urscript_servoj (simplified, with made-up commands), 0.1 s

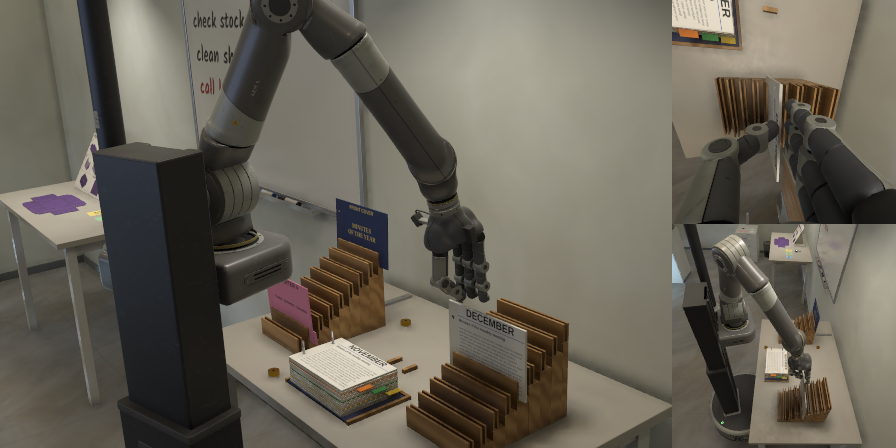R joints 87 23 35 129 -14 23 -38, 364 -350 279, 26 -7 -96, 93 -25 27, 6, tips 0 -19 176, 30 10 189, 0 11 189, -30 13 190. Torso joints 920. Base. Camera -889 -1152 861, 71 64 -28, 66 -75 -6
servoj([1.5174, 0.3949, 0.6175, 2.2596, -0.2454, 0.3941, -0.6683])
rq_move(245)
set_thumb([0.000, -0.019, 0.176])
set_index([0.030, 0.010, 0.189])
set_middle([0.000, 0.011, 0.189])
set_ring([-0.030, 0.013, 0.190])
set_torso([0.920])
set_base([0.000, 0.000, 0.0000])

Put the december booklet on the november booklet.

servoj([1.4592, 0.4218, 0.5557, 2.2594, -0.2546, 0.3460, -0.5974])
set_index([0.030, 0.009, 0.189])
set_middle([0.000, 0.010, 0.189])
set_ring([-0.030, 0.012, 0.190])
set_base([0.000, 0.000, 0.0005])
